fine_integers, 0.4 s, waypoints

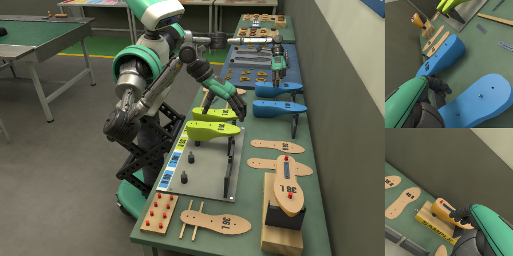R 429 -430 332, 0 0 -100, 100 0 0, 96, tips 15 -12 123, 21 106 124, 4 106 125, -13 107 122, -28 104 102. L 626 336 104, 16 0 -99, 1 100 0, 77, tips 15 -1 125, 24 -93 126, 6 -93 126, -10 -40 66, -22 -39 60. Base. Camera 522 -1203 802, -20 80 -56, 97 23 -3
42890,-42976,33210,-22214,-22211,2,9600,1492,-1202,12307,2112,10563,12425,394,10631,12533,-1256,10666,12163,-2809,10437,10222,62600,33644,10368,87,29762,-16,7700,1524,-65,12459,2400,-9258,12604,646,-9271,12553,-1000,-4005,6595,-2166,-3866,5981,0,0,0

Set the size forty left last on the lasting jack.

42894,-42969,33208,-22212,-22211,0,9600,1492,-1201,12307,2112,10562,12425,393,10631,12533,-1256,10666,12164,-2809,10436,10223,62682,33528,6994,95,29750,-18,7703,1531,-74,12461,2397,-9277,12602,651,-9221,12554,-1003,-4009,6594,-2144,-3863,5991,1,2,6
